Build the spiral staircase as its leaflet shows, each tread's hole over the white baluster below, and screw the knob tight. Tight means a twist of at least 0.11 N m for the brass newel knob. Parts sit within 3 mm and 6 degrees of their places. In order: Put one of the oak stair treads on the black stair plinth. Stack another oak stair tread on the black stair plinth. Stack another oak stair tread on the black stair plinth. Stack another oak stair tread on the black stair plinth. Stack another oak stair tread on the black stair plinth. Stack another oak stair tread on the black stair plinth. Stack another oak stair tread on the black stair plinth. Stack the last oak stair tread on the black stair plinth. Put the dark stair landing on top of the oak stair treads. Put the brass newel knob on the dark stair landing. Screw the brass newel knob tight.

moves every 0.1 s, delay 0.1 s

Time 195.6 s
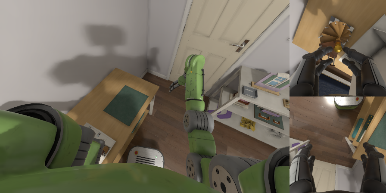C558 R566650359500600500401500517126t518426647i518574647m482574647r482426647e556606285 L339662264502600493597500523025t518521647i518479647m482479647r482520647e410626259

L506499502500455500500t500495500i500505500m500505500r500494500
L503499501500478500500
Lt500495500i500505500m500505500r500494500e503495499
Lt500501500i500506500m500506500r500494500
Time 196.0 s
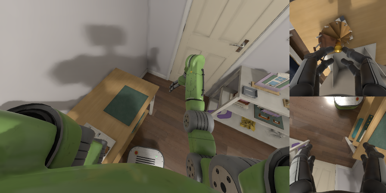C558 R565650359500600500401500517126t518426647i518574647m482574647r482426647e556606285 L341662265505600494574500567019t518518647i518483647m482483647r482515647e411623259

Lt500501500i500501500m500506500r500494500
Lr500494499
Li500500499m500506499r500493499
Lm500506499r500494499
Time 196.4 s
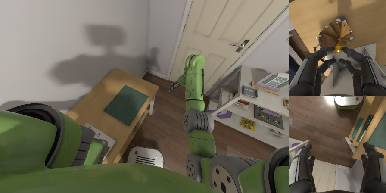C558 R566650359500600500401500517126t518426647i518574647m482574647r482426647e556606285 L341662265505600494574500567020t518519647i518483647m482489647r482509647e411622259

Lm500505500r500495500
Lm500504500
Lt500495498i500506498m500504498r500495498
Lt500488496i500516494m500513493r500486493
Lt500482492i500524489m500521487r500478486
Lt500482492i500525488m500523487r500477486
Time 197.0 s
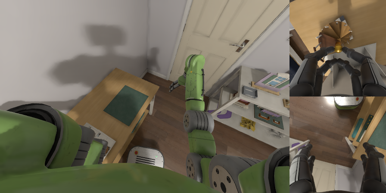C558 R566650359500600500401500517126t518426647i518574647m482574647r482426647e556606285 L341662265505600494574500567016t518517646i518485646m482494646r482505646e411623259

L499499498501512500500
L496499496501535500500t500483493
L494499496500552500500
L493499497500557501500
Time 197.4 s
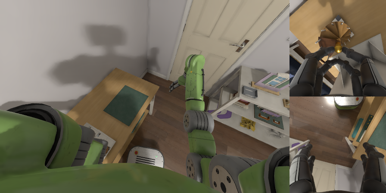C558 R566650359500600500401500517126t518426647i518574647m482574647r482426647e556606285 L339662264502600493596500528015t518516646i518485646m482494645r482504646e411622259

L493499499500557500500
L493499500500557500500
L494499502500557500500
L495499503500557500500
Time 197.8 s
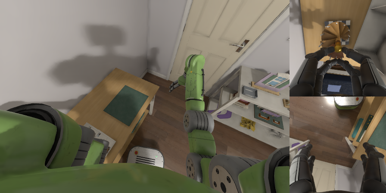C558 R566650359500600500401500517126t518426647i518574647m482574647r482426647e556606285 L336662265496600494584500446015t518516646i518485646m482494645r482504646e412620259

L497499504500557500500
L498499505501558500500
L499499506501558500500
L501499506500558500500
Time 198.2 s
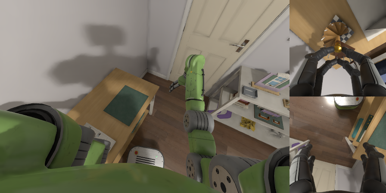C558 R566650359500600500401500517126t518426647i518574647m482574647r482426647e556606284 L334662268493600499515500401015t518516646i518485646m482494645r482504646e413618259

L503499506500557500500
L505499505500557500500
L506499504500557500500
L507499503500558500500
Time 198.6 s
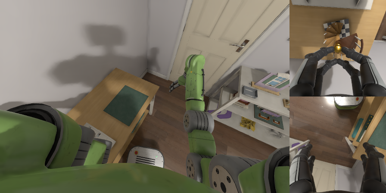C558 R566650359500600500401500517126t518426647i518574647m482574647r482426647e556606284 L335662271494600504443500418015t518516646i518484646m482494645r482504646e413616259

L508499501500558500500
L509499500500557500500
L509500498500557500500
L509500496500557500500
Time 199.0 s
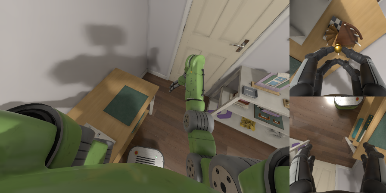C558 R566650359500600500401500517126t518426647i518574647m482574647r482426647e556606284 L338662273500600507400500500015t518516646i518485646m482494645r482504646e414611259

L509499494500557500500
L508500493500558500500
L507500492499557500500
L505500490499557500500
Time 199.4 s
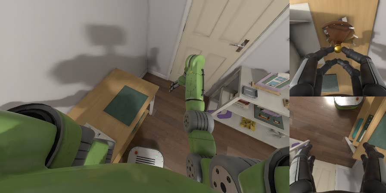C558 R565650359500600500401500517126t518426647i518574647m482574647r482426647e556606284 L341662271505600505434500576015t518516646i518485646m482494645r482504646e414606259

L503500490500557500500e500494500
L502499489500557500500e500499500
Re500501501 L500500489500557500500e500497500
L498500489499558500500e499498500
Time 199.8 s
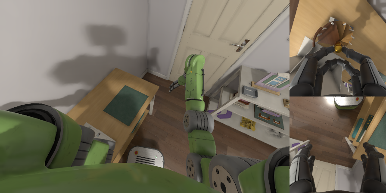C558 R565650359500600500401500517126t518426647i518574647m482574647r482426647e556606285 L342662268507600500514499599015t518516646i518485646m482494645r482504646e414604259

L498499491499545500500t500492497i500513495m500512495r500488494e500499501
L499500495500522500500t500499500i500499500m500501500r500499500
Lt500501500m500499500r500501500
Lt500501500i500498500m500499500r500501500
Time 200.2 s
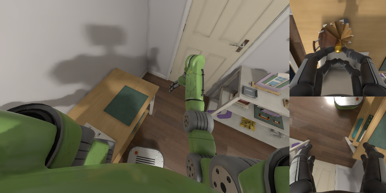C558 R565650359500600500401500517126t518426647i518574647m482574647r482426647e556606285 L342662266506600497553500585017t518518647i518484646m482493646r482505646e415604259

Lt500501499i500498500m500498499r500502499
Lt500502499i500497500m500498499r500502499
Lt500505500i500494500m500490500r500510500
Lt500506500i500496500m500489501r500513501
Lt500503500i500499500m500490501
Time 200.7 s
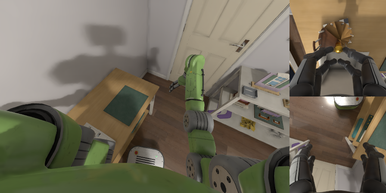C558 R565650359500600500401500517126t518426647i518574647m482574647r482426647e556606285 L342662266506600497552500585026t518522646i518480646m482487646r482511646e415604259

L501498499500498500500t500499500
L502498503500479500500t500496500i500501500r500503500
L504499506500457500500
L503499507500446500500
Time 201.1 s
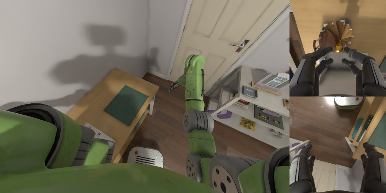C558 R565650359500600500401500517126t518426647i518574647m482574647r482426647e556606285 L342662267507600498533500594026t518522646i518479646m482480646r482520647e415606259

L501499507500444500500
L499499507500443500500
L498500506500443500500
L496500505500443500500
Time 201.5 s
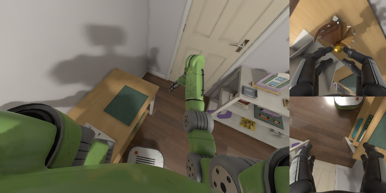C558 R565650359500600500401500517126t518426647i518574647m482574647r482426647e556606285 L342662271506600503452500588025t518520646i518479646m482480646r482520647e414611259

L495499504500444500500
L494499503500444500500
L493499501500443501500
L493499500500443501500
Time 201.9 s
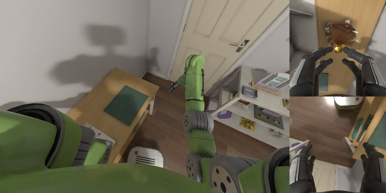C558 R566650359500600500401500517126t518426647i518574647m482574647r482426647e556606285 L339662273502600506403501522025t518520646i518479646m482480646r482520647e413617259

L494499498501444500500
L493499496501444500500
L494499494500443500500
L495499493500443500500
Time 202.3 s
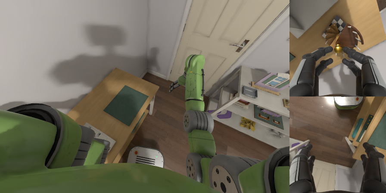C558 R566650359500600500401500517126t518426647i518574647m482574647r482426647e556606285 L336662272496600506419500442025t518520646i518479646m482480646r482520647e411622259

L497500493500444500500
L498499492500443500500
L499499491500443500500
L501499491500443500500
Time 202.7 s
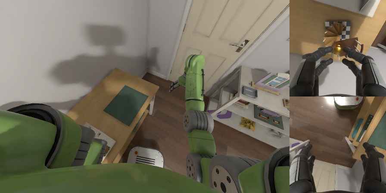C558 R566650359500600500401500517126t518426647i518574647m482574647r482426647e556606285 L334662269493600501490500401025t518520646i518479646m482480646r482520647e411625259

L503499491500444500500
L504499491500444500500
L506500492500444500500
L507499494500443500500
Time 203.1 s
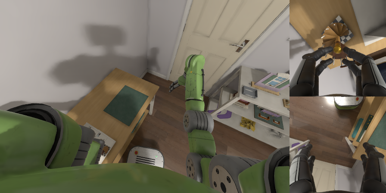C558 R566650359500600500401500517126t518426647i518574647m482574647r482426647e556606285 L335662266495600495567500426025t518520646i518479646m482480646r482520647e410627259

L508499496500443500500
L508499497500443500500
L508499498500444500500
L509499500500444500500
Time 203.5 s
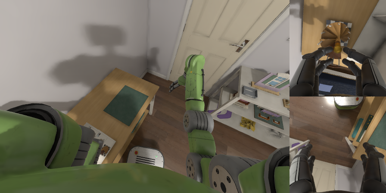C558 R566650359500600500401500517126t518426647i518574647m482574647r482426647e556606285 L338662264500600493600500502025t518520646i518479646m482480646r482520647e410626260

L509500501500446500500t500499500i500501500m500502500r500498500
L506499501500465500500t500496500i500504500m500505500r500495500
L502499500500487500500
Lt500496500i500504500m500505500r500495500
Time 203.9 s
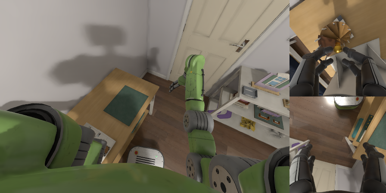C558 R566650359500600500401500517126t518426647i518574647m482574647r482426647e556606285 L341662265504600494580500560021t518518646i518481646m482482647r482518647e411624260

Lt500496500i500499500m500505500r500495500
Lt500501500m500505500r500495500
Lm500505500r500495500
Lm500505500r500495500
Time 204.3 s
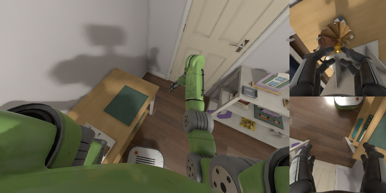C558 R565650359500600500401500517126t518426647i518574647m482574647r482426647e556606285 L341662265504600494580500560020t518517647i518481646m482487647r482513647e411624260

Lm500505500r500495500
Lm500505500r500495500
Lm500503500r500497500
Lt500493498i500509497m500508496r500492496
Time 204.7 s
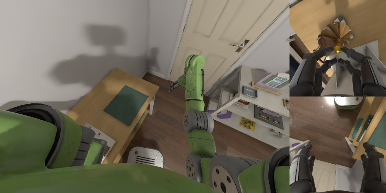C558 R566650359500600500401500517126t518426647i518574647m482574647r482426647e556606285 L341662265504600494580500560022t518518647i518481646m482493647r482507647e411624260

Lt500498500i500501500m500502500r500497500
Lt501500500m500503500
Lt500495498i500508498m500509496r500491496
Lt500488495i500518493m500519490r500481490
L501499498500502500500t500483493i500524489m500525485r500475485
L498499497500521500500
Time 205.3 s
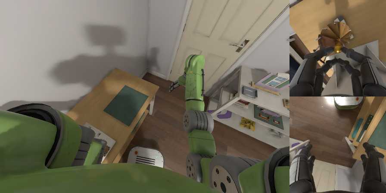C558 R566650359500600500401500517126t518426647i518574647m482574647r482426647e556606285 L341662265504600494580500560016t518516646i518484646m482495646r482505647e411624260

L495499496500544500500t500484493
L494499497500555500500
L493499498500557500500
L493499500500558500500
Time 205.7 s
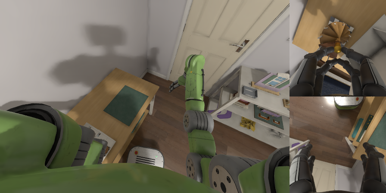C558 R566650359500600500401500517126t518426647i518574647m482574647r482426647e556606285 L338662264499600493599500490015t518515646i518484646m482495646r482505646e411623260

L494499502500558500500
L495499503501557500500
L495500505501557500500
L497499506500558500500
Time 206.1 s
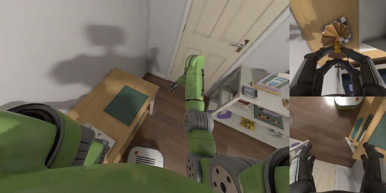C558 R566650359500600500401500517126t518426647i518574647m482574647r482426647e556606285 L335662266494600496557500418015t518515646i518484646m482495646r482505646e412621259

L499499507500558500500
L500500507500557500500
L502499507500557500500
L504499507500557500500
